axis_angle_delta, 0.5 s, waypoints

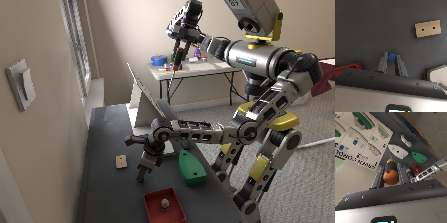R 346 -158 371, 39 8 -92, -59 78 -18, 33. L 643 114 38, 35 -23 -91, -54 -84 0, 20. Base. Camera 783 717 574, -35 -83 -43, -91 41 -4

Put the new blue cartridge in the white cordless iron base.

right position: 0.0 0.0 0.0; gripper: 0.0
left position: 0.0 0.0 0.8; rotation: -0.54 -0.75 0.37 0.1; gripper: 0.1
base: 0.0 0.0 0.0
